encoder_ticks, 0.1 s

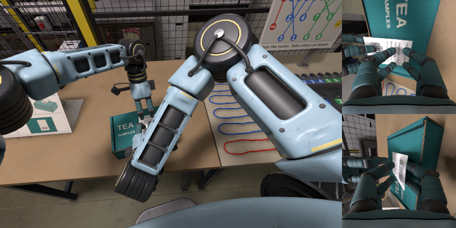R joints 103 -6 -121 124 -127 104 141, 384 -19 114, 80 -22 -55, -57 -1 -82, 17, tips 19 -16 131, 19 18 131, -19 16 131, -19 -16 131. L joints 99 0 -112 61 -55 86 54, 461 -21 116, -32 0 -95, 95 0 -32, 13, tips 19 15 131, 19 -14 131, -19 -14 131, -19 16 131. Torso joints 674. Base. Camera 124 -20 564, 56 -16 -81, -28 -96 0
3225,1977,670,3455,599,3233,3648,17,19,-16,131,19,18,131,-19,16,131,-19,-16,131,3175,2051,769,2741,1418,3027,2663,13,19,15,131,19,-14,131,-19,-14,131,-19,16,131,674,0,0,2048

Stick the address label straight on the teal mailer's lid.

3232,1989,664,3445,590,3215,3631,18,19,-16,131,19,18,131,-19,16,131,-19,-16,131,3172,2049,769,2735,1420,3032,2660,13,19,15,132,19,-14,131,-19,-14,131,-19,15,131,674,0,0,2048
